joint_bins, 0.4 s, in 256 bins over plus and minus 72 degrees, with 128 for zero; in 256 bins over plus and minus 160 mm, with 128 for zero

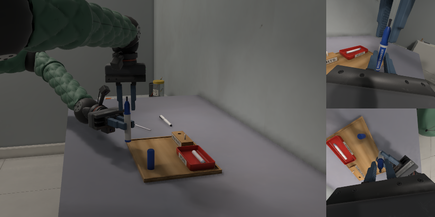R joints 110 29 -103 95 -75 85 165, 803 -46 169, 1 -1 -100, -98 20 -2, 24. L joints 90 42 -106 112 117 18 148, 801 -43 111, 49 -87 0, -87 -49 0, 18. Torso joints 458. Camera 645 -961 411, 27 93 -26, 96 -28 1

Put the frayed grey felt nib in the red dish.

130 128 130 127 130 131 127 56 128 128 128 128 128 128 128 0 128
